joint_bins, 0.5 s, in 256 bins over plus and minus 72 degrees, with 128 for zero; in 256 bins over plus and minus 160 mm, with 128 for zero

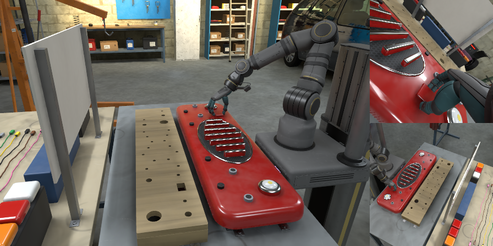R joints -29 -34 -79 136 -7 28 -51, 301 -216 933, 0 1 -100, 100 2 0, 32, tips 12 17 105, 17 61 105, 3 62 105. Torso joints 520. Base. Camera 623 846 1374, -15 -90 -41, -99 16 0

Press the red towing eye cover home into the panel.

132 130 136 125 130 131 132 123 128 125 128 128 130 128 128 130 128 128 128 128 128
